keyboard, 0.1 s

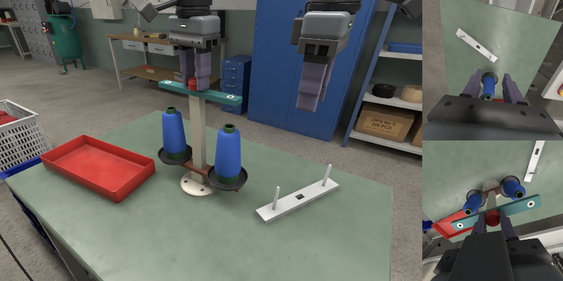R -33 143 472, 0 100 0, 72 0 -70, 33. L 163 133 349, 0 100 0, -57 0 -82, 46. Base. Camera 1171, 0 52 85, 100 1 0

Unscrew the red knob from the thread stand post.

R> a1 s1 q12 x32
